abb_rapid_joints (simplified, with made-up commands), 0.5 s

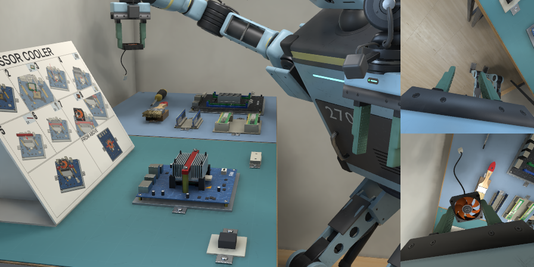R joints 168 67 -109 69 98 -115 95, 482 -568 235, 1 0 -100, -100 6 -1, 59. L joints 151 68 -92 124 111 -103 58, 401 313 143, 0 0 -100, 1 -100 0, 54. Torso joints 291. Base. Camera 912 748 348, -43 -86 -28, -89 45 1
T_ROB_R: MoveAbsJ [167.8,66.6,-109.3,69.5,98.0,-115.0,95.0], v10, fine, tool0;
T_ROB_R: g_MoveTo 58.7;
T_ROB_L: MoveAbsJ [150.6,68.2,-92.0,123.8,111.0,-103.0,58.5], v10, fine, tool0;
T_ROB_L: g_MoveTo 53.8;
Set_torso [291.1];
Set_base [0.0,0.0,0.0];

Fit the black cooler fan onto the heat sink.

T_ROB_R: MoveAbsJ [167.6,67.5,-104.2,92.0,107.9,-114.6,67.5], v300, fine, tool0;
T_ROB_R: g_MoveTo 48.7;
T_ROB_L: MoveAbsJ [150.7,68.2,-91.9,123.7,111.1,-103.1,58.5], v10, fine, tool0;
Set_torso [290.3];
Set_base [0.1,0.2,0.0];
